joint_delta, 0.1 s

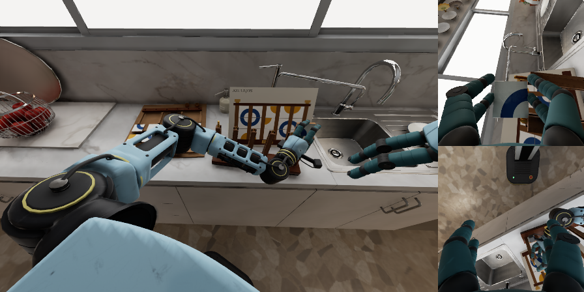R joints -37 135 68 111 -50 94 150, 380 -160 1306, 0 0 -100, 0 100 0, 112, tips 19 -66 131, 19 66 131, -19 66 131, -19 -66 131. L joints 71 21 -100 96 -31 -66 112, 618 -32 1163, 97 -25 7, 4 -10 -99, 51, tips 18 34 131, 19 -34 131, -19 -35 131, -19 35 131. Torso joints 834. Base. Head 32 49. Camera 121 40 1532, 56 35 -75, 52 -85 0

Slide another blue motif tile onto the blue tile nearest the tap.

Ri500500500m500500500 L498499494495499501503501t500500500i500500500m500526494r500471493 B500500500
